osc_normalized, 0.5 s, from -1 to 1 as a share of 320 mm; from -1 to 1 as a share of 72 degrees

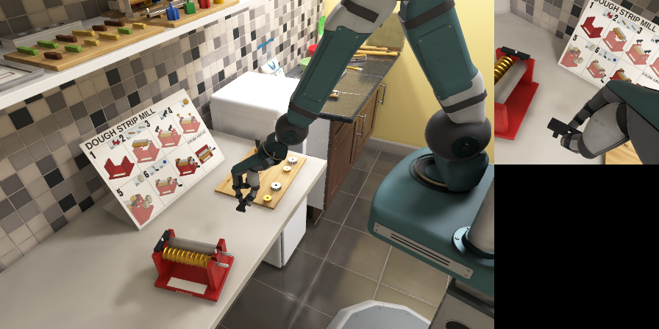R 428 271 1001, -12 28 -95, 98 15 -8, 2, tips 15 34 124, 16 57 126, 7 45 63. Base. Camera -51 699 1585, 59 -55 -59, -72 -69 -8

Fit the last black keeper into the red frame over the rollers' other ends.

[-0.111, 0.376, 0.036, -0.027, 0.018, 0.196, 1.00, 0.000, 0.000, 0.000, 0.000, 0.000, 0.000, 0.000, 0.000, 0.000, 0.000, 0.000, 0.000]
